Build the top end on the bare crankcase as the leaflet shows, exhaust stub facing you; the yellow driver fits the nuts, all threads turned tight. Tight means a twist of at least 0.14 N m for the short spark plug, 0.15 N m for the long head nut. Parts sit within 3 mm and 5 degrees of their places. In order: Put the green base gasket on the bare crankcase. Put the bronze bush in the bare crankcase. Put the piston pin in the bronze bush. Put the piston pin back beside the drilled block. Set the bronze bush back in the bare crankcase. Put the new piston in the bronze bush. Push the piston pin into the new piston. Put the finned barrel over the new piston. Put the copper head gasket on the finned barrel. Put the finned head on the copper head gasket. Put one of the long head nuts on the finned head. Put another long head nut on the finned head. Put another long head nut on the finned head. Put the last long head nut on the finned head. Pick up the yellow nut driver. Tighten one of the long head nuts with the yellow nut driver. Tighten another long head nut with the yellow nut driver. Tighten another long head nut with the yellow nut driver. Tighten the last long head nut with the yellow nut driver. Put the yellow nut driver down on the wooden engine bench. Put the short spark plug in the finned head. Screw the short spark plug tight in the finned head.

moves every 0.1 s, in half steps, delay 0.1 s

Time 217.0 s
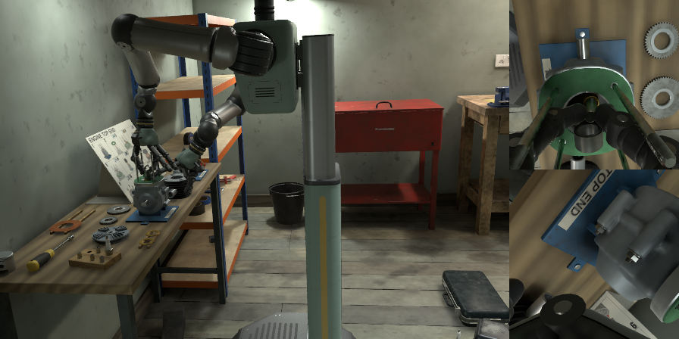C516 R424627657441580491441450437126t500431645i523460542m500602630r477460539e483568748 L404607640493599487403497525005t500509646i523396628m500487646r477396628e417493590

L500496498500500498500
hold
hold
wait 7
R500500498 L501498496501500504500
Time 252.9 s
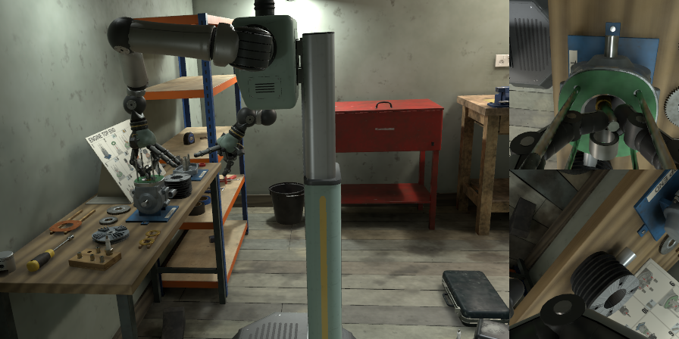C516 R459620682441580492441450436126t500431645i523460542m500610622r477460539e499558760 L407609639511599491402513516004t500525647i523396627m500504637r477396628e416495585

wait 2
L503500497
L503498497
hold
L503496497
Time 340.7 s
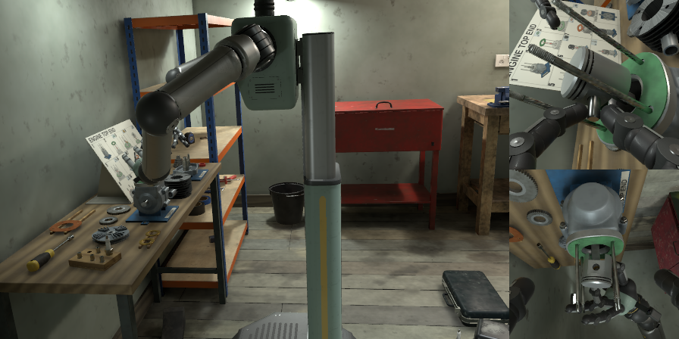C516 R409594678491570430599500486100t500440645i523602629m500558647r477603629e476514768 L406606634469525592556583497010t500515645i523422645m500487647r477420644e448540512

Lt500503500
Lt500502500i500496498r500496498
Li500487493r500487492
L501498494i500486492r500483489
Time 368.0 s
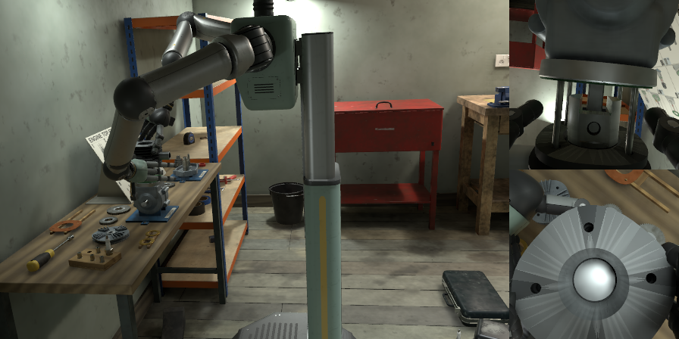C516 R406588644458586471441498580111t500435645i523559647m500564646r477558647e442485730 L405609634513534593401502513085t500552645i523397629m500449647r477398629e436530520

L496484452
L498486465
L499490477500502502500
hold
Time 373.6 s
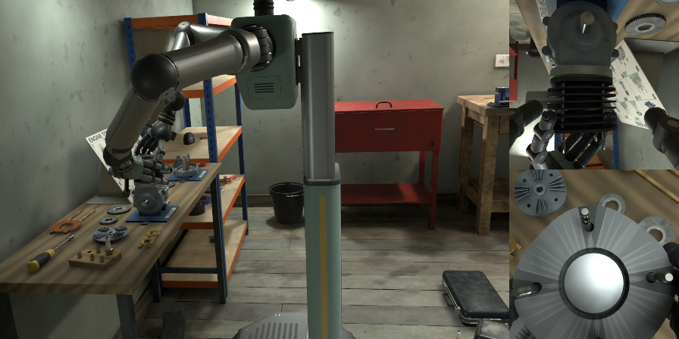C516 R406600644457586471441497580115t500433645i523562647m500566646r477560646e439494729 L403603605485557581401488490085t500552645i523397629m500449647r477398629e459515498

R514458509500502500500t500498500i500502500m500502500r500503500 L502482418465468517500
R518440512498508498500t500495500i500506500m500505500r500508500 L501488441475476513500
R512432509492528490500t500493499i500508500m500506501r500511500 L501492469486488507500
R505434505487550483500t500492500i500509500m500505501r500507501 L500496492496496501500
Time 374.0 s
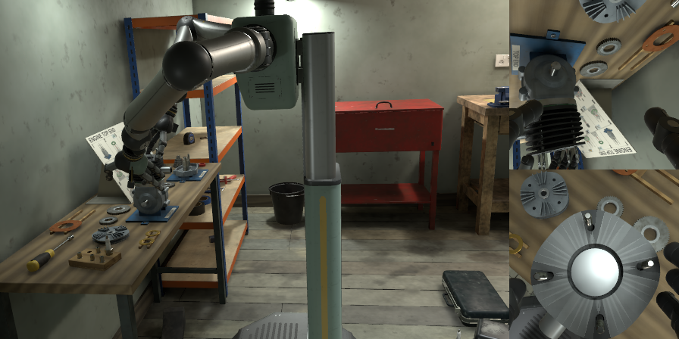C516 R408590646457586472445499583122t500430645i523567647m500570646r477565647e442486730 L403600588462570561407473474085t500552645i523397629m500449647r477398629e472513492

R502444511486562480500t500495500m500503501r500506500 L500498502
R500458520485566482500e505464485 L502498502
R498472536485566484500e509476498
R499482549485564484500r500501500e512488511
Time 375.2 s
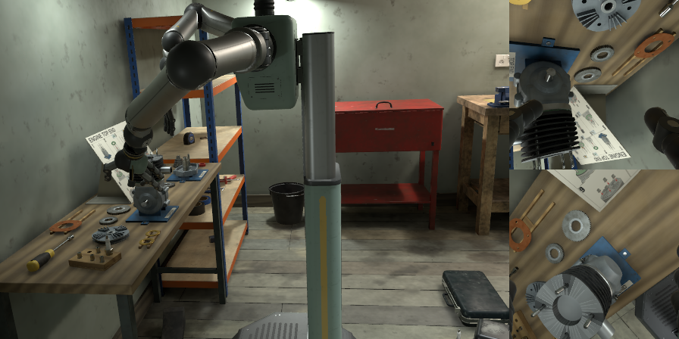C516 R406575673463593502578530556126t500424645i523574647m500574647r477574647e450477737 L403600588462571560407473473085t500552645i523397629m500449647r477398629e472513492

R498490555488568499500e511498515
R498490555489566502500e511484505
R498490557491568504500e512476501
R498490555491566504500e510484500
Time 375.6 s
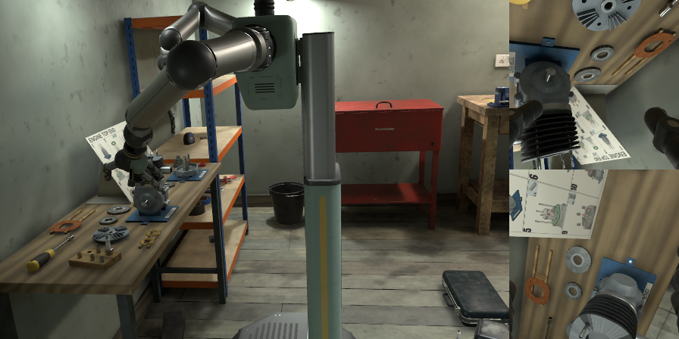C516 R405573686466593512594533508126t500424645i523574647m500574647r477574647e453474739 L403600588462571560407473473085t500552645i523397629m500449647r477398629e472513492

R498492545493554503500e507494504
R499494533496538501500e504492499
R500496518498520502500e502492498
hold
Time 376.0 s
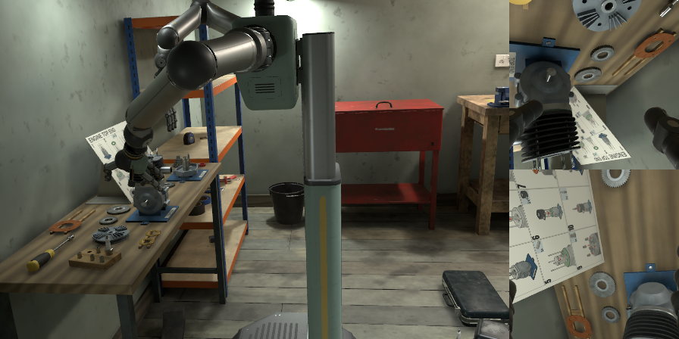C516 R404572694470594519590534473126t500424645i523574647m500574647r477574647e454472740 L403600588462571560407473473085t500552645i523397629m500449647r477398629e472513492

hold
hold
hold
hold
R502500500 L500498502
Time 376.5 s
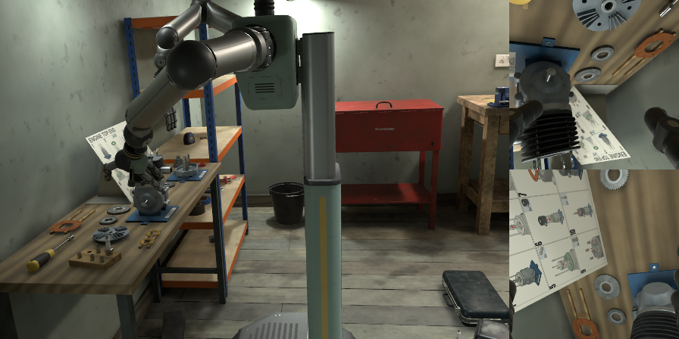C516 R404572694470594519590534472126t500424645i523574647m500574647r477574647e454472740 L403600588462571560407473473085t500552645i523397629m500449647r477398629e472513492

hold
hold
hold
B500501503
B501506511
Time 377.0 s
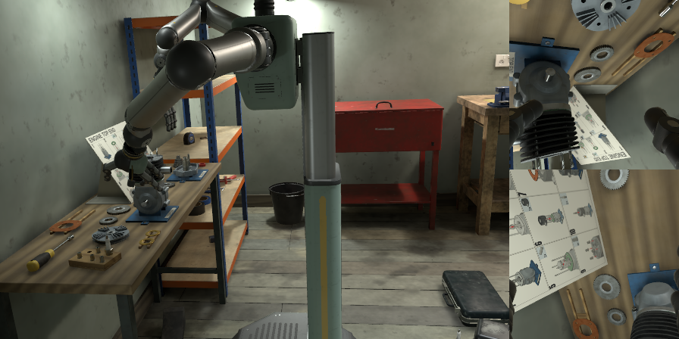C516 R404572694470594519590534472126t500424645i523574647m500574647r477574647e454472739 L402600588462571560407473473085t500552645i523397629m500449647r477398629e472513492

L502500500 B503512523
B505518535
L500502492500500500500 B506524546
B507529555
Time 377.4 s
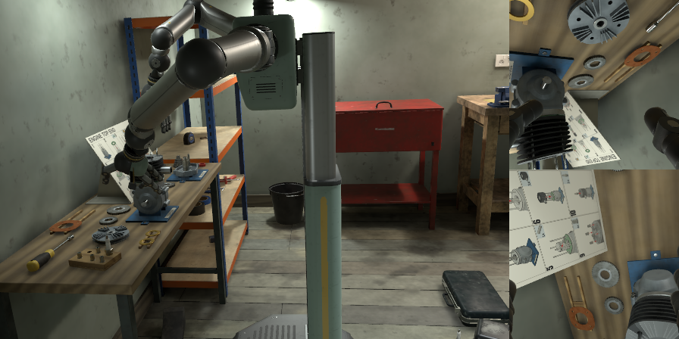C516 R397572679469594516592534479126t500424645i523574647m500574647r477574647e441472725 L404600573457571556410473466085t500552645i523397629m500449647r477398629e483513480

B507534563
B507537570
B507538574
B508539577
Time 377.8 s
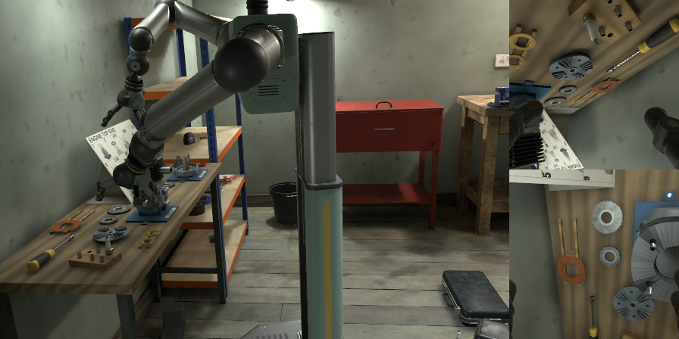C516 R385572637466594510594534498126t500424645i523574647m500574647r477574647e418472690 L413600535447571547418473449085t500552645i523397629m500449647r477398629e511513459

B508540576
B508540575
B507537571
B507533565
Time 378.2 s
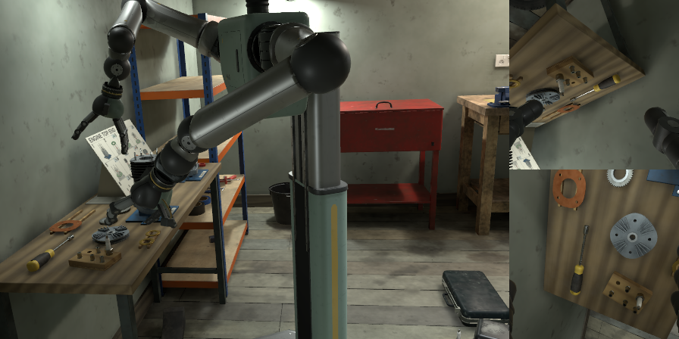C516 R382572588465594502592534519126t500424645i523574647m500574647r477574647e403472647 L433600494438571534432473432085t500552645i523397629m500449647r477398629e545513443

B506530557
B506525548
B505520538
R499500506 B503513526
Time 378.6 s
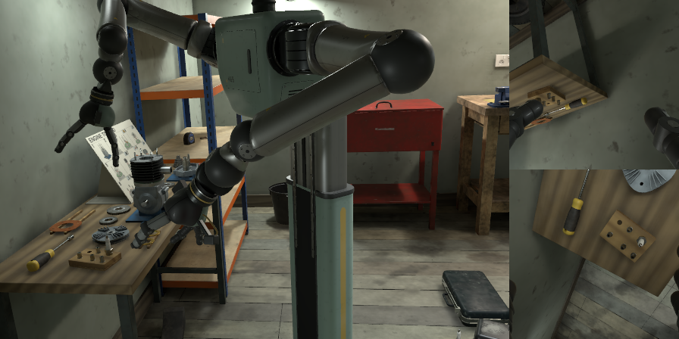C516 R388572553465593497587534534126t500424645i523574647m500574647r477574647e398472618 L453600469433571523444473421085t500552645i523397629m500449647r477398629e568513437

B501507514
hold
hold
hold
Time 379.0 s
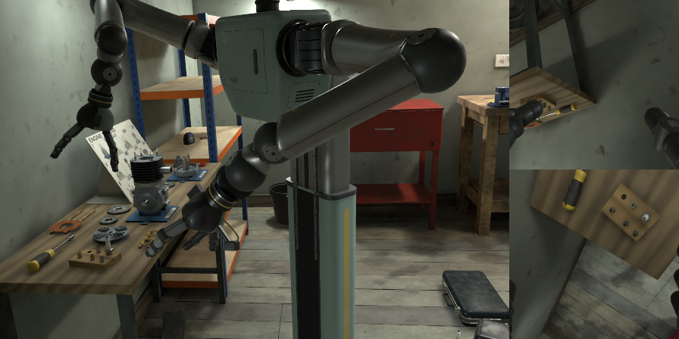C516 R390572546465594495586534537126t500424645i523574647m500574647r477574647e398472614 L458600464432571520447473420085t500552645i523397629m500449647r477398629e573513437

hold
hold
hold
hold
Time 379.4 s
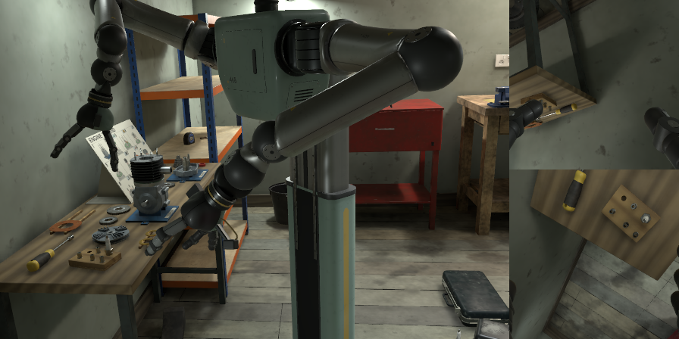C516 R389572546465594495586534537126t500424645i523574647m500574647r477574647e398472613 L458600464432571520447473420085t500552645i523397629m500449647r477398629e573513437

hold
hold
R488512518494514499500t500504500i500497500m500496500r500496500
R473528531488530497500t500507500i500493500m500493500r500493500
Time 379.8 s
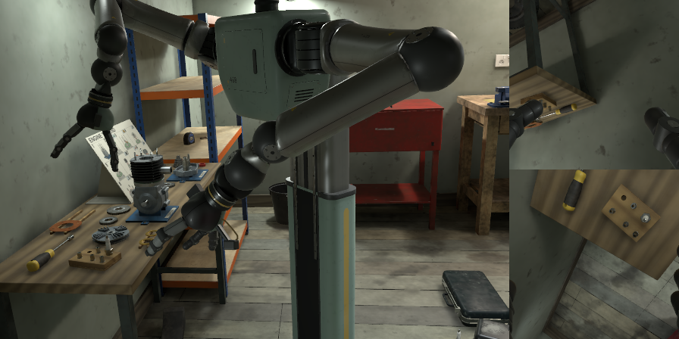C516 R389572546465594495587534536126t500424645i523574647m500574647r477574647e397473614 L458600464432571520447473420085t500552645i523397629m500449647r477398629e573513437

R454544549482546498500t500510500i500490500m500490500r500490500
R441556563478558497500t500503500i500496500m500497500r500496500
R438562568476562497500t500502500i500496500m500497500r500496500
R438562568476564497500t500501500e494552564
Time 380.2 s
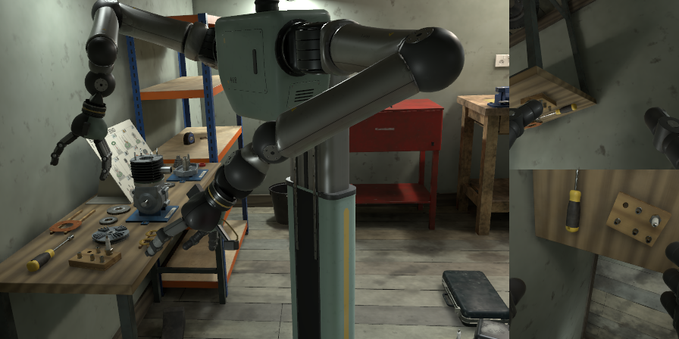C516 R378583557465594495594534497116t500432645i523565647m500566647r477565647e394484628 L458600464432571520447473420085t500552645i523397629m500449647r477398629e573513437

R441560565476564499500t500503500e498558565
R438560566476564499500t500502500e501568568
R438560568476564497500t500511502i500495501m500495501r500494501
R438558566476564497500t500501499i500500499m500499499r500500499
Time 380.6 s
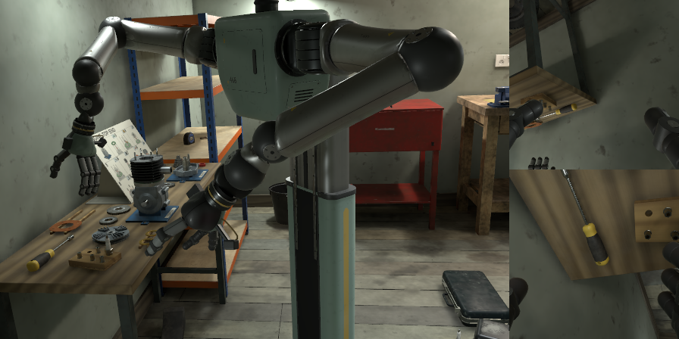C516 R364597571465594496581527448112t500435646i523563647m500564647r477563647e394497642 L458600464432571520447473420085t500552645i523397629m500449647r477398629e573513437

R438560566476564499500t500506501i500497500m500498500r500497500
R438560566476564499500t500496498i500503499m500502499r500503499
R439560564476562499500t500497499
R439558562474562498500
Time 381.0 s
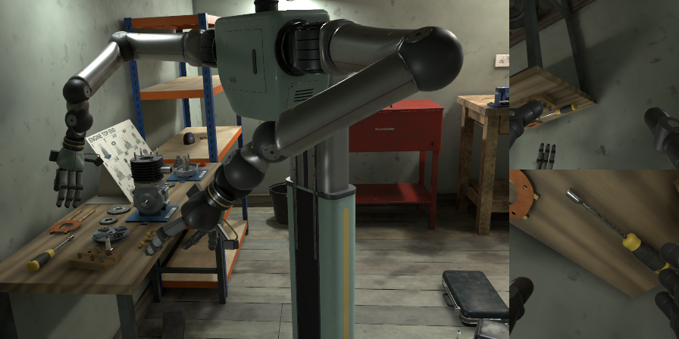C516 R350610585465594496546513412107t500438646i523561647m500562647r477561647e397506651 L457600465432571520447473420085t500552645i523397629m500449647r477398629e573513437

R438560566474564496500i500501500e507534514
R441556565476562497500r500501500e502526502
R452544551482550498500e500526498
R467532538486536499500e500526498
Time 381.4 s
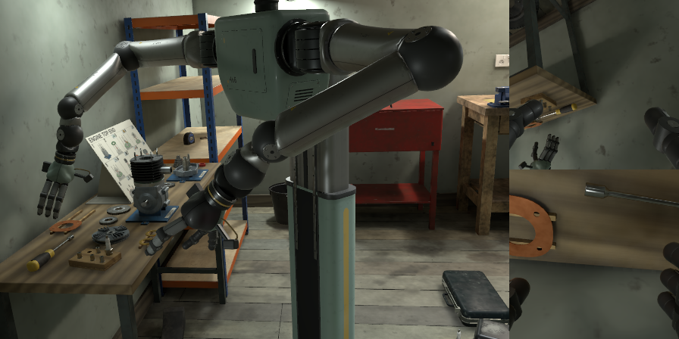C516 R337624599466594495501495400110t500436645i523563647m500563647r477563646e398513653 L457600465432571520447473420085t500552645i523397629m500449647r477398629e573513437

R483516519492518500500e499514496
Re498506498
hold
hold
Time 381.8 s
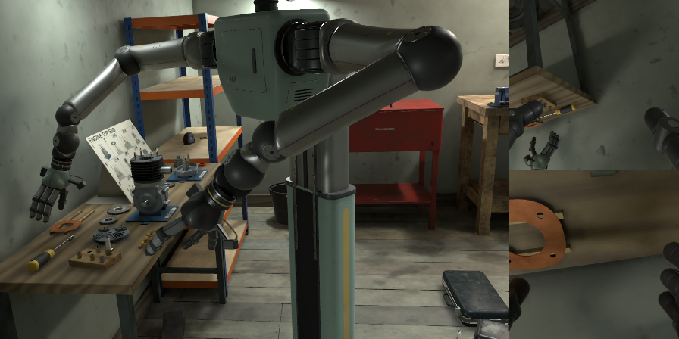C516 R333627603466594495489490401110t500436645i523563647m500563647r477563646e398515653 L457600465432571520447473420085t500552645i523397629m500449647r477398629e573514437

hold
hold
R502498498
R503498497
hold
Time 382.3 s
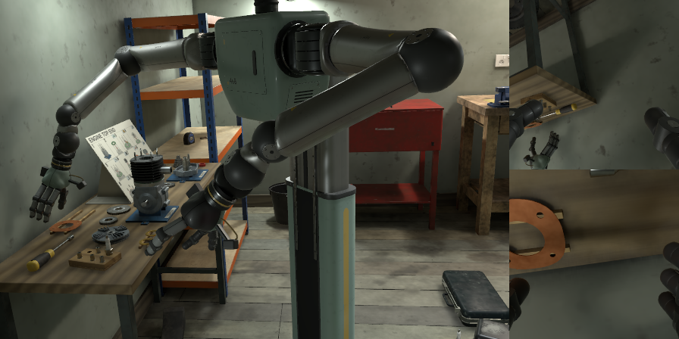C516 R333627602465594495489490401110t500436645i523563647m500563647r477563646e398514653 L457600465432571520447473420085t500552645i523397629m500449647r477398629e573514437

hold
hold
R502512502
R501528504
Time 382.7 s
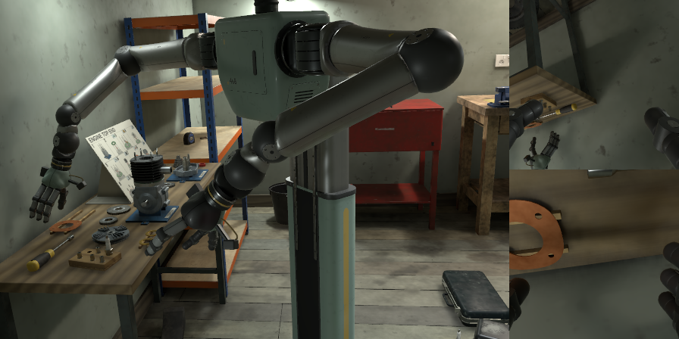C516 R333628602465594495489490401110t500436645i523563647m500563647r477563646e398515653 L457600465432571520447473420085t500552645i523397629m500449647r477398629e573514437

R501544504
R499554504
R500550502
R502536502e495516478
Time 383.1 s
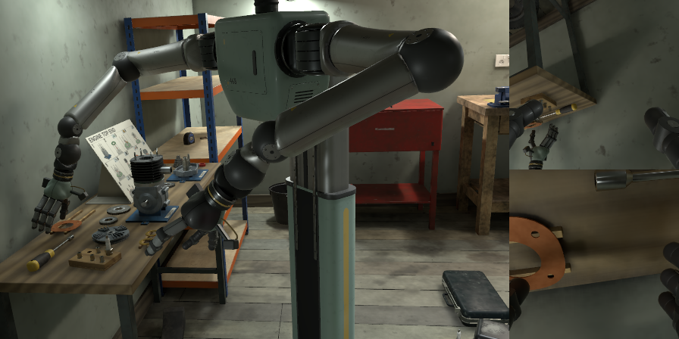C516 R333639603466594495489491401110t500436645i523563647m500563647r477563646e397521649 L457600465432571520447473420085t500552645i523397629m500449647r477398629e573514437

R502526500
R502522498
R500512490
R500502484
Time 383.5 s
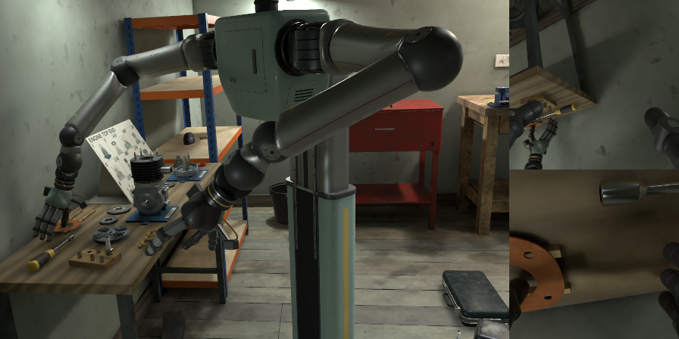C516 R333644602465594495489490401110t500436645i523563647m500563647r477563646e396523645 L458600465432571520447473420085t500552645i523397629m500449647r477398629e573513437

R498498481
R498498479
R499496477
R498496479
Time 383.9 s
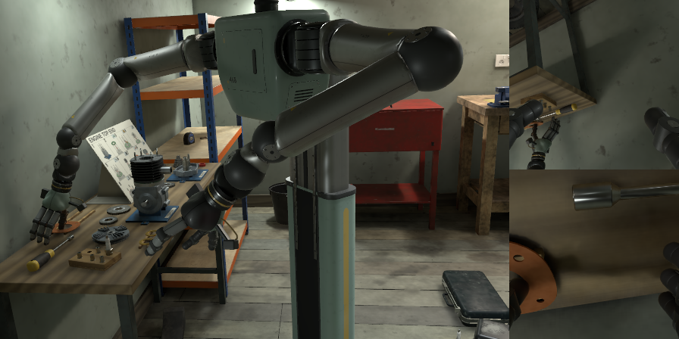C516 R332644597465594495489490401110t500435645i523563647m500563647r477563646e395524642 L457600465432571520447473420085t500552645i523397629m500449647r477398629e573513437

R500496484
R500494490
R500482498
R501470506500500498500
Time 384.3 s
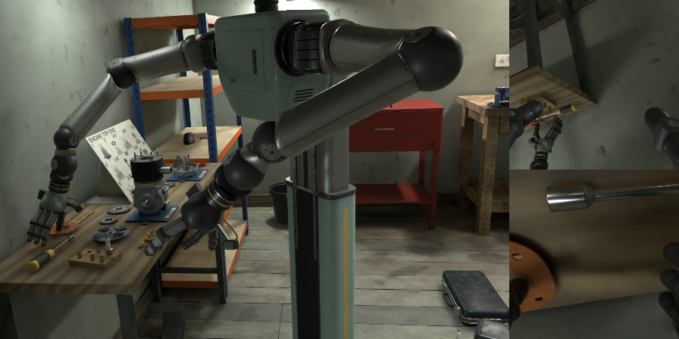C516 R332642594465594495489490401110t500435645i523563647m500563647r477563646e395523641 L457600465432571520447473420085t500552645i523397629m500449647r477398629e573513437

R503474523502500490500
R505484540502500480500
R503490550502500474500
R503492552504500472500
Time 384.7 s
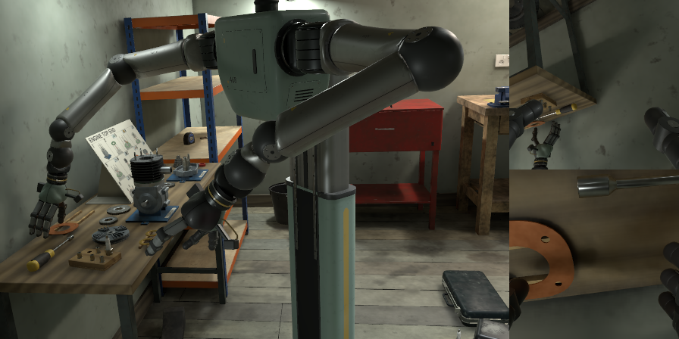C516 R333638602478597496488493401110t500435645i523563647m500563647r477563646e395521643 L458600465432571520447473420085t500552645i523397629m500449647r477398629e573513437

R503494552504500472500
R503494550504502474500
R505494540503502478500
R504494528502500484500
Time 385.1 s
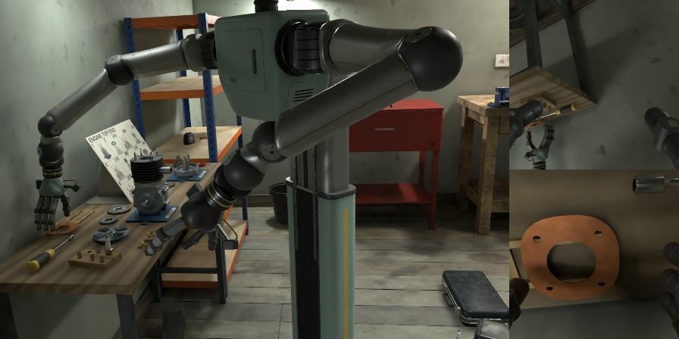C516 R333637612496600499487498401110t500435645i523563647m500563647r477563646e393521638 L457600465432571520447473420085t500552645i523397629m500449647r477398629e573513437

R503496515
R503498507500500498500
hold
hold
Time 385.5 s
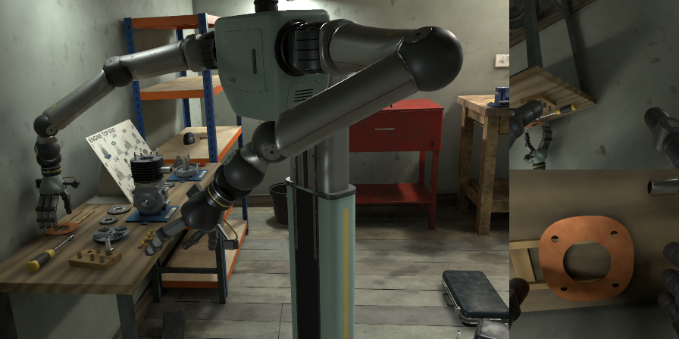C516 R333637614500600499487499401110t500435645i523563647m500563647r477563646e393522636 L457600465432571520447473420085t500552645i523397629m500449647r477398629e573513437

R503506503t500502500i500498500m500499500r500498500
R503516505t500504500
R503524507t500509502i500495501m500496501r500495501
R503526507t500500501i500499500m500499500r500499500
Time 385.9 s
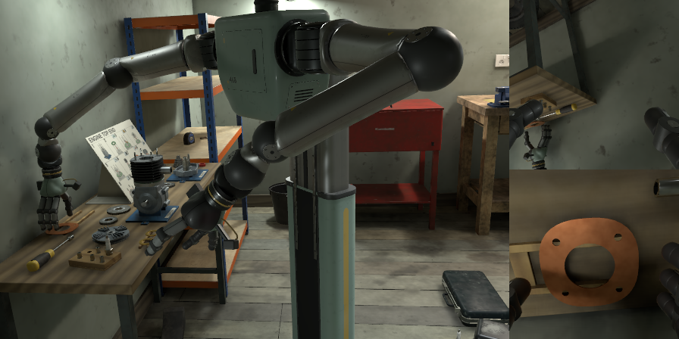C516 R334641615500600499487499401105t500439645i523561647m500562647r477561647e393524635 L457600465432571520447473420085t500552645i523397629m500449647r477398629e573513437

R505524505t500498500m500499500
R502518500500500502500t500497499
R501510494
R500504490
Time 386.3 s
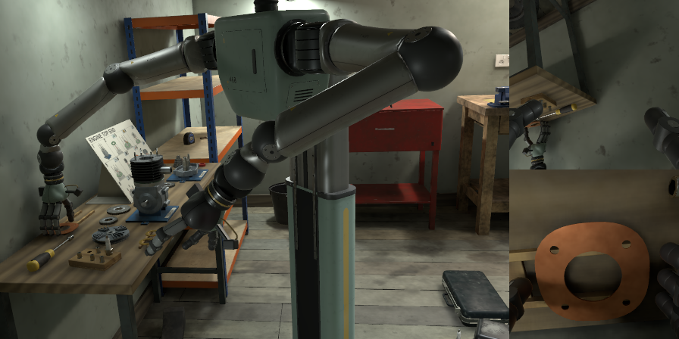C516 R334645615500600499487499401106t500438645i523561647m500561647r477561646e393528633 L457600465432571520447473420085t500552645i523397629m500449647r477398629e573513437

R501500488
R501498486
R501498488
R500498492
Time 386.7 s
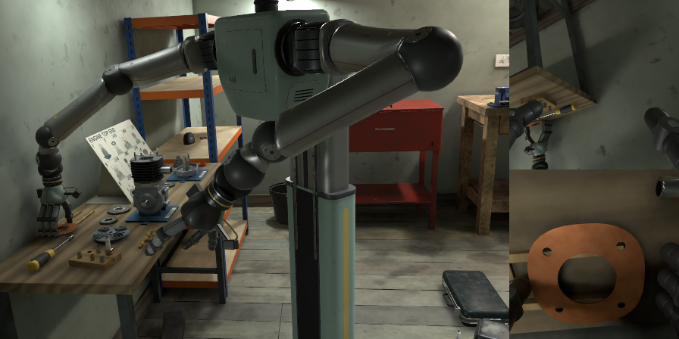C516 R333645612499600499487499401106t500437645i523561647m500561647r477561646e393528631 L457600465432571520447473420085t500552645i523397629m500449647r477398629e573513437

R503498497
hold
hold
R502498500
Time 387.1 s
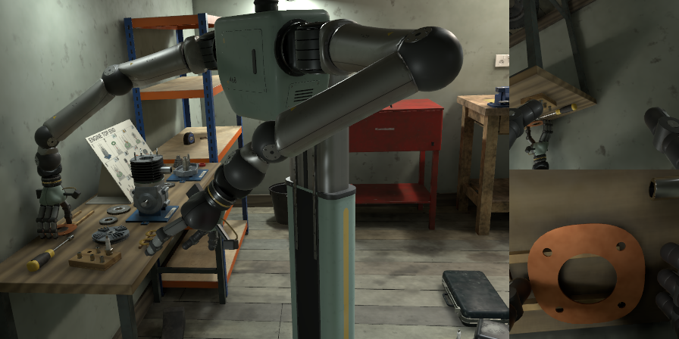C516 R333645611499600499487499401106t500437645i523561647m500561647r477561646e393528631 L457600465432571520447473420085t500552645i523397629m500449647r477398629e573513437

hold
R503498503
R505500507
R503502507498500500500
R503504505
hold
